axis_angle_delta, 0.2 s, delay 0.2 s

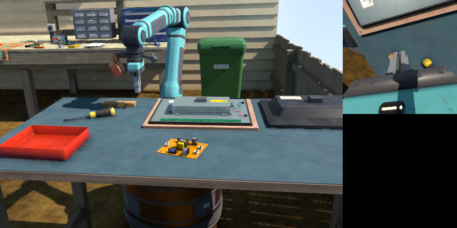R 391 -76 935, 0 1 -100, 100 -2 0, 8. Base. Camera 1706 240 1296, -93 -12 -33, -12 99 -4

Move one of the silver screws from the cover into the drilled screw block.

position: -3.2 -4.5 -3.1; rotation: -0.96 0.27 0.01 0.8; gripper: 0.0
base: 0.0 0.0 0.0
